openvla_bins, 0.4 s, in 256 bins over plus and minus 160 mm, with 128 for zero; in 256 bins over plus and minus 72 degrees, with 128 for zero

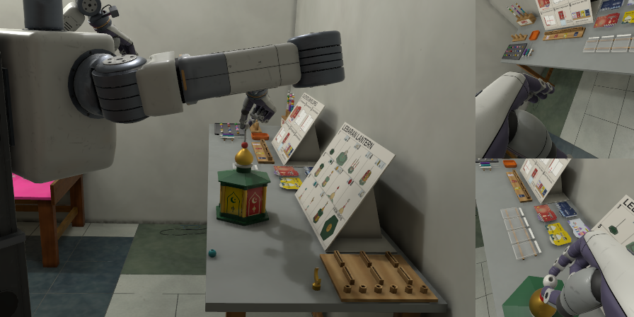R 26 -100 1309, -38 77 52, 63 -19 75, 6, tips 15 33 124, 16 63 125, 7 45 63, -10 43 56, -22 42 51. L -377 -296 1471, -4 96 27, -63 18 -75, 96, tips 15 12 123, 21 -106 124, 4 -106 125, -13 -107 122, -28 -104 102. Base. Camera 528, 4 -96 -27

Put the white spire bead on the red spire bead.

128 130 129 128 128 128 0 128 128 128 128 128 128 128 128 128 128 128 128 128 128 128 128 128 128 128 128 128 255 128 128 128 128 128 128 128 128 128 128 128 128 128 128 128 128 128 128
